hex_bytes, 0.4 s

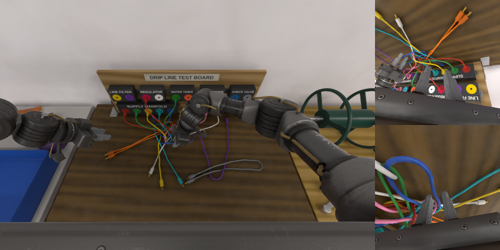R -58 673 381, -37 93 -2, 4 -1 -100, 21. L -316 518 328, 37 82 44, -77 0 64, 28. Base. Head 0 54. Camera 724, 0 81 58, 100 0 0

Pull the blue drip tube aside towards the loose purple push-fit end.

7FD7FF8157FC81C7FEDE3800800800800800800BF3800800800800800
